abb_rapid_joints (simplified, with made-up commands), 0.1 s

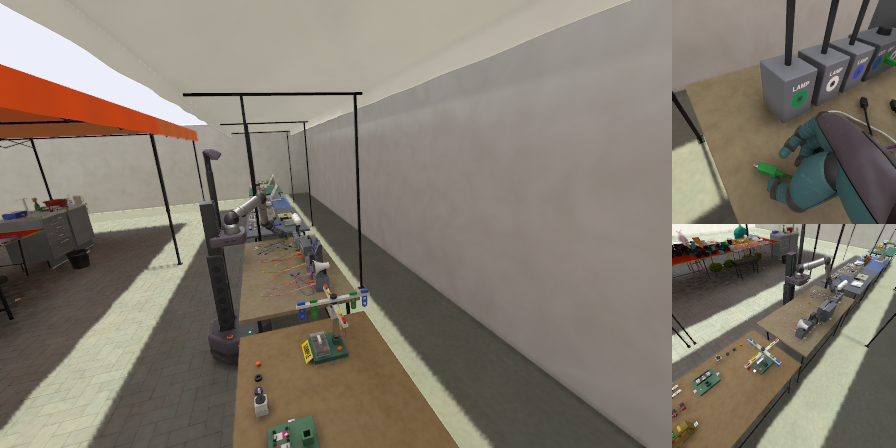R joints -41 71 24 81 84 -64 8, 499 411 33, 45 33 -83, 58 -81 0, 15, tips 15 25 124, 15 68 125, 6 43 74, -10 40 66, -22 39 59. Torso joints 752. Base. Camera 226 -2296 882, 28 92 -27, 95 -30 -5
MoveAbsJ [-41.4,71.4,24.4,81.2,84.3,-64.1,8.2], v10, fine, tool0;
g_MoveTo 15.2;
Set_thumb [14.6,25.4,123.9];
Set_index [15.2,68.1,125.2];
Set_middle [6.5,43.1,73.7];
Set_ring [-9.7,40.3,65.9];
Set_little [-21.7,39.1,59.2];
Set_torso [751.9];
Set_base [0.0,0.0,0.0];

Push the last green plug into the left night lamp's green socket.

MoveAbsJ [-41.5,74.0,23.8,77.9,83.7,-63.3,7.3], v150, fine, tool0;
g_MoveTo 15.1;
Set_thumb [14.5,25.5,123.9];
Set_index [15.2,67.7,125.2];
Set_middle [6.4,43.2,74.0];
Set_ring [-9.8,40.2,66.0];
Set_little [-21.5,39.2,59.3];
